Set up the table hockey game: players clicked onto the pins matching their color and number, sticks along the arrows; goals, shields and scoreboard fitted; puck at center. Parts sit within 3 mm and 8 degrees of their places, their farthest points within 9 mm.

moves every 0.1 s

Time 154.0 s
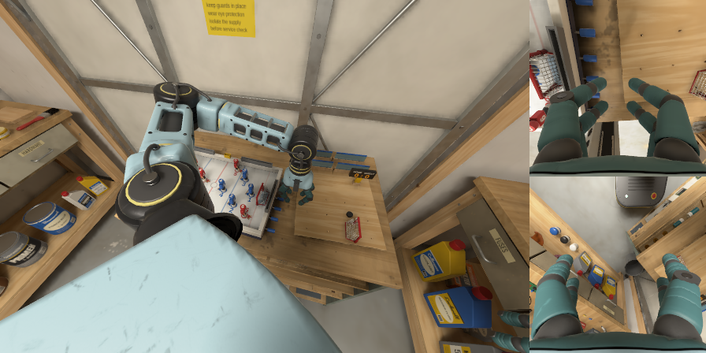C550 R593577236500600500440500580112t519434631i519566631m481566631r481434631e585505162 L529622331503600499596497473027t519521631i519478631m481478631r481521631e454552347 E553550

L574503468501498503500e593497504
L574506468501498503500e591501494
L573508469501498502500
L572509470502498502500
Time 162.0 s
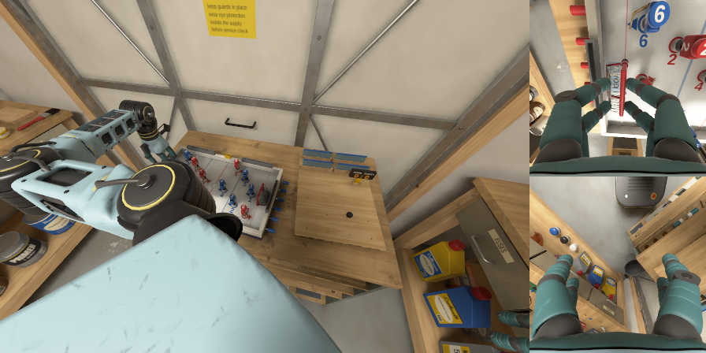C550 R593578237500600500440500580112t519434631i519566631m481566631r481434631e586505162 L401625374493600502595507471017t519517630i519484631m481483631r481516631e404559297 E553550

hold
hold
hold
L500502498500499501500
L501504497500498502500
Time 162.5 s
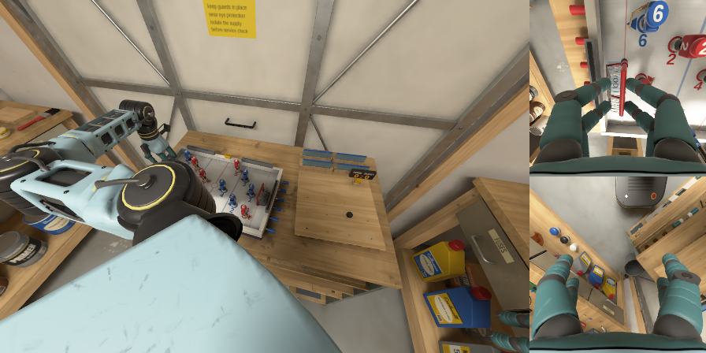C550 R593578237500600500440500580112t519434631i519566631m481566631r481434631e586505162 L401625373493600502595507471017t519517630i519484631m481483631r481516631e404559297 E553550

L501505496
L501503497501499502500
L500503498
L500503498
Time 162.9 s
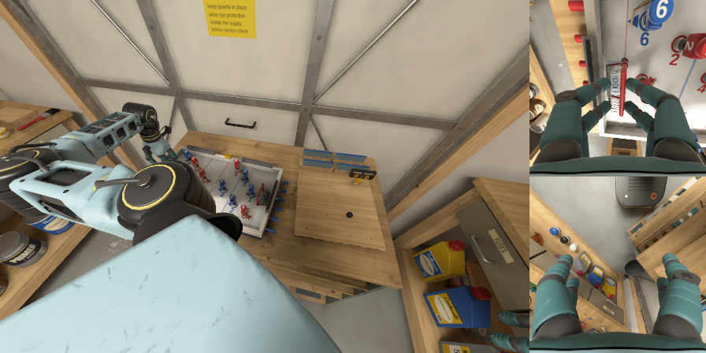C550 R593578237500600500440500580112t519434631i519566631m481566631r481434631e586505162 L401627373491600502596510472017t519517630i519484631m481483631r481516631e404559296 E553550

hold
hold
hold
Lt500497499i500505498m500506498r500495498
L500500500t500496499i500506498m500507498r500493498
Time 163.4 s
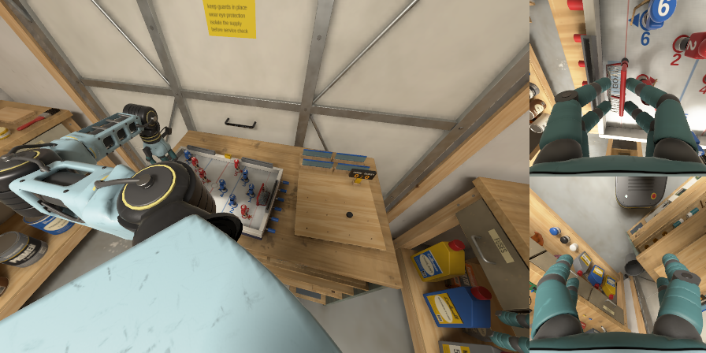C550 R593578237500600500440500580112t519434631i519566631m481566631r481434631e586505162 L401628373490600502596510472017t519517630i519484631m481483631r481516631e403559296 E553550

L500501500
L500503500i500506498m500507497
L501504499
L501505499
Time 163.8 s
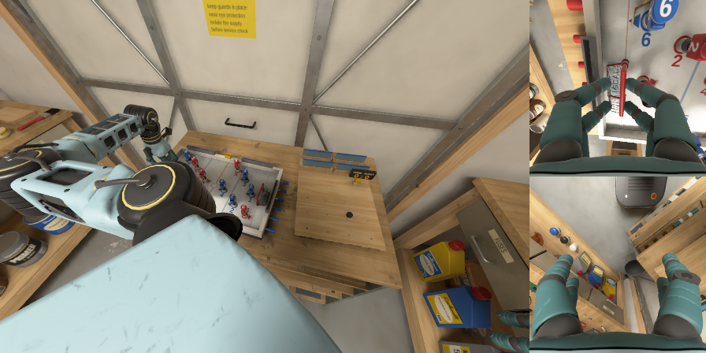C550 R593578237500600500440500580112t519434631i519566631m481566631r481434631e586505162 L401629373490600502596510472016t519516630i519484631m481484630r481515631e404559297 E553550

L501506498m500507498
L501507498
hold
hold
